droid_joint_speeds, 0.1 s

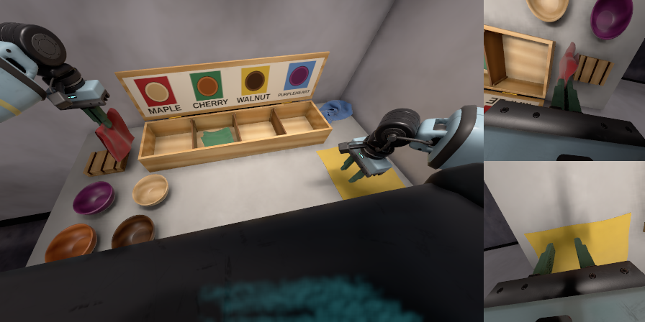R joints 107 86 -107 122 -100 75 -52, 345 -427 75, -1 0 -100, 100 0 -1, 39. L joints 105 39 -77 67 84 -99 27, 601 324 206, -1 -1 -100, 1 100 -1, 4. Torso joints 464. Base. Head -12 55. Camera 146 -14 551, 56 -11 -82, -20 -98 0

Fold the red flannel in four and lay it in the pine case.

[0.00, 0.00, 0.00, 0.01, 0.00, 0.00, 0.01, 0.65, -0.02, -0.34, -0.02, -0.70, -0.10, 0.13, -0.37, 0.95, 0.000, 0.000, 0.000, 0.00, 0.00, 0.00]
